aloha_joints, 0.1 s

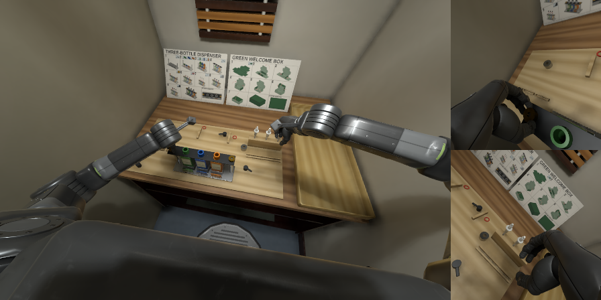R joints 78 49 -88 117 -133 68 -116, 466 -149 227, 0 0 -100, 98 20 0, 24, tips 14 28 124, 24 66 125, 6 67 125, -10 41 66, -22 39 59. L joints 28 47 -43 120 16 -108 93, 409 303 150, 0 0 -100, -61 -79 0, 19, tips 15 -30 124, 24 -65 125, 6 -62 125, -10 -40 63, -21 -39 57. Torso joints 369. Base. Camera 64 11 690, 56 8 -82, 15 -99 0
[0.495, 0.819, -0.749, 2.089, 0.281, -1.887, 1.630, 0.19, 0.015, -0.030, 0.124, 0.024, -0.065, 0.125, 0.006, -0.062, 0.125, -0.010, -0.040, 0.063, -0.021, -0.039, 0.057, 1.360, 0.856, -1.536, 2.046, -2.328, 1.194, -2.028, 0.25, 0.014, 0.028, 0.124, 0.024, 0.066, 0.125, 0.006, 0.067, 0.125, -0.010, 0.041, 0.066, -0.022, 0.039, 0.059, 0.369, 0.000, 0.000, 0.000]

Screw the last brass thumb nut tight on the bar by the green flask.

[0.490, 0.838, -0.749, 2.099, 0.290, -1.854, 1.603, 0.04, 0.017, -0.046, 0.119, 0.023, -0.057, 0.123, 0.006, -0.054, 0.122, -0.010, -0.040, 0.060, -0.020, -0.040, 0.056, 1.360, 0.856, -1.536, 2.046, -2.328, 1.194, -2.028, 0.25, 0.014, 0.028, 0.124, 0.024, 0.066, 0.125, 0.006, 0.067, 0.125, -0.010, 0.041, 0.066, -0.021, 0.039, 0.059, 0.369, 0.000, 0.000, 0.000]
